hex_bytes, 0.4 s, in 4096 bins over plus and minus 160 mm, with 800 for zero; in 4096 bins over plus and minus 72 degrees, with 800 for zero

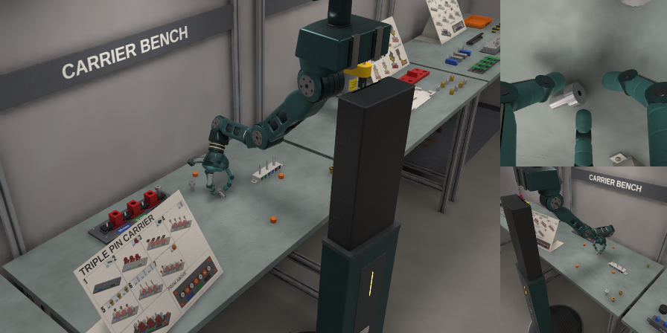R -139 1147 1736, 0 100 0, 39 0 92, 46, tips 0 -31 152, 27 15 153, -27 16 152. Base. Camera 1174, -1 52 85, 100 1 0

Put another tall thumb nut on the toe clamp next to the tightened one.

803801847800800800B358008008007EC7F4800800800800800800800
